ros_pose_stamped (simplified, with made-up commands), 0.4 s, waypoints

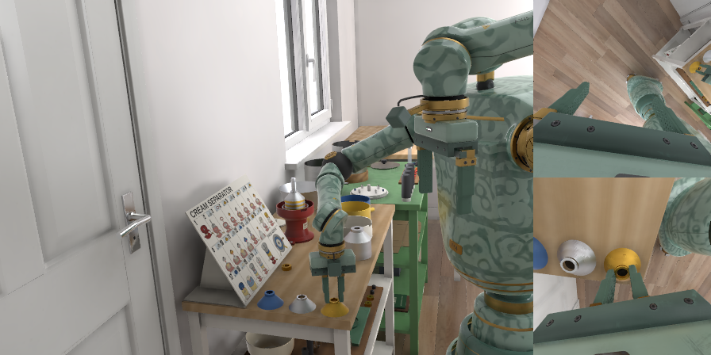R 453 -65 37, 0 0 -100, -99 13 0, 25. L 391 381 424, 0 0 -100, 0 -100 0, 110. Base. Camera 769 1093 662, -14 -96 -24, -98 16 -8
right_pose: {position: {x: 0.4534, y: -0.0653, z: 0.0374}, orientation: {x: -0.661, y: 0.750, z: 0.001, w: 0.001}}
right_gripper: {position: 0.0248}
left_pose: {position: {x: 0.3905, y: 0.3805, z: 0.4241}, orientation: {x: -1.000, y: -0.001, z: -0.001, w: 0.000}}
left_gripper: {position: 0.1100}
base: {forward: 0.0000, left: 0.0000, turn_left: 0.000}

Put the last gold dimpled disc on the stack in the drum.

right_pose: {position: {x: 0.4530, y: -0.0734, z: 0.0544}, orientation: {x: -0.665, y: 0.747, z: -0.001, w: 0.003}}
right_gripper: {position: 0.0000}
left_pose: {position: {x: 0.3904, y: 0.3810, z: 0.4246}, orientation: {x: -1.000, y: -0.001, z: 0.000, w: 0.000}}
base: {forward: 0.0001, left: 0.0004, turn_left: 0.000}
